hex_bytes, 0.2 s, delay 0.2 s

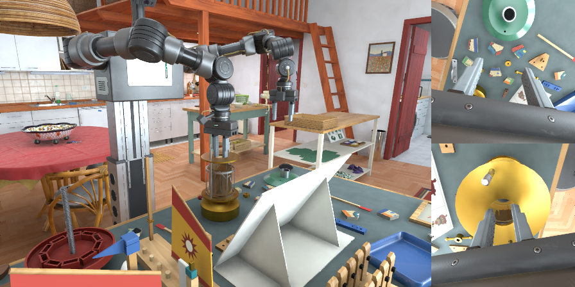R 16 264 906, 0 100 0, -83 0 55, 26. L 289 174 1159, 0 100 0, 83 0 -55, 60. Base. Camera 490, 0 24 97, 100 0 0

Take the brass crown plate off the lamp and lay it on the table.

8058056AE800800800BA7800800800800800800737800800800
